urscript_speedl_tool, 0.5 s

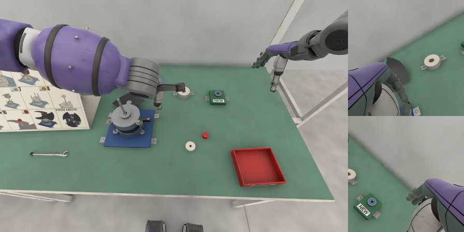R 301 327 391, 0 100 0, -15 0 99, 96, tips 15 -12 123, 21 106 124, 4 106 125, -13 107 122. L -53 410 340, 5 100 -5, 9 -5 -99, 0, tips 18 -35 106, 19 -55 108, 7 -45 66, -10 -42 58. Base. Head 4 55. Camera 536, 0 82 57, 100 0 0

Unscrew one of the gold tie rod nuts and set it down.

speedl(in_tool([0.000, 0.000, 0.000, 0.00, 0.00, 0.00]), a=5) # right
rq_move(0) # right
set_thumb([0.000, 0.000, 0.000]) # right
set_index([0.000, 0.000, 0.000]) # right
set_middle([0.000, 0.000, 0.000]) # right
set_ring([0.000, 0.000, 0.000]) # right
speedl(in_tool([0.065, 0.044, 0.084, -0.07, -0.06, 1.25]), a=5) # left
rq_move(255) # left
set_thumb([0.000, 0.000, 0.000]) # left
set_index([0.000, 0.000, 0.000]) # left
set_middle([0.000, 0.000, 0.000]) # left
set_ring([0.000, 0.000, 0.000]) # left
set_base([0.000, 0.000, 0.000])
set_head([0.00, 0.00])
